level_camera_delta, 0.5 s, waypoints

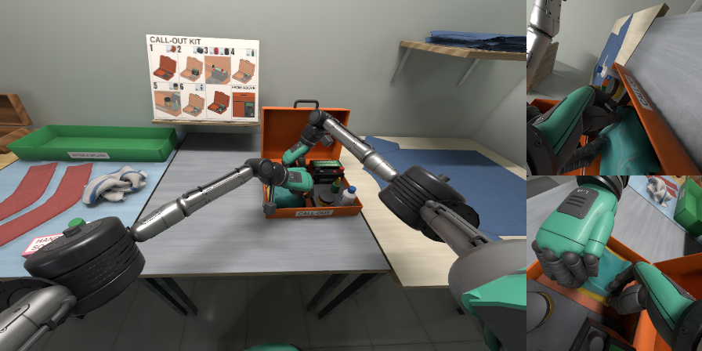R 140 437 484, 24 96 -12, -97 23 -10, 0, tips 16 36 125, 24 51 125, 7 51 125, -10 43 56, -22 42 51. L 147 437 402, 23 90 38, -97 24 3, 0, tips 16 -47 125, 23 -62 125, 3 -52 127, -10 -43 56, -22 -42 51. Base. Head -16 33. Camera 1278, 3 66 75, 100 -4 0

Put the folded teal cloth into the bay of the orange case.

R499499501t501519493i497491497m499492496r500500500l500500500 L499500499t501481493i499505499m502512493r500500500l500500500 B500500500 E500500
